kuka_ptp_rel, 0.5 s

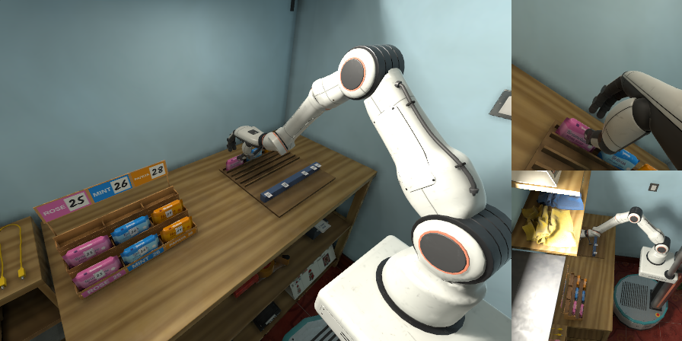R joints 7 47 96 -16 -37 25, 860 -14 918, 50 6 -87, 86 12 50, 34, tips 21 39 176, 34 94 178, 9 94 178, -14 57 94, -30 55 84. Torso joints 578. Base. Camera 56 459 1493, 65 -48 -59, -57 -82 4

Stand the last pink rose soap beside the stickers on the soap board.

PTP_REL {A1 0.13, A2 4.07, A3 -4.77, A4 -7.74, A5 5.03, A6 3.61}
GRIP(24.9)
SET_thumb({thumb_x -0.1, thumb_y 4.3, thumb_z 0.6})
SET_index({index_x 0.0, index_y -5.3, index_z 0.0})
SET_middle({middle_x 0.0, middle_y -6.0, middle_z 0.0})
